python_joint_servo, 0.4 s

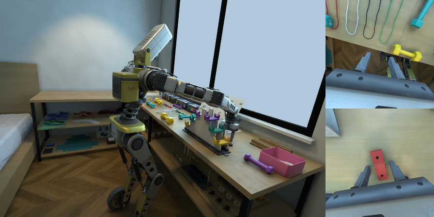R joints 74 46 -96 58 -90 70 11, 530 -383 12, 0 0 -100, 2 -100 0, 55. L joints 115 58 -114 108 -79 83 39, 420 270 211, 0 0 -100, -14 -99 0, 52. Torso joints 410. Base. Camera -482 -937 471, 59 77 -25, 80 -59 8
right.servo_j([1.297, 0.800, -1.677, 1.011, -1.578, 1.217, 0.199])
right.gripper.move(0.055)
left.servo_j([2.002, 1.018, -1.991, 1.894, -1.374, 1.456, 0.678])
left.gripper.move(0.052)
torso.move(0.410)
base.move(0.000, 0.000, 0.000)

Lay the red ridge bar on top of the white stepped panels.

right.servo_j([1.298, 0.801, -1.676, 1.012, -1.578, 1.218, 0.199])
right.gripper.move(0.000)
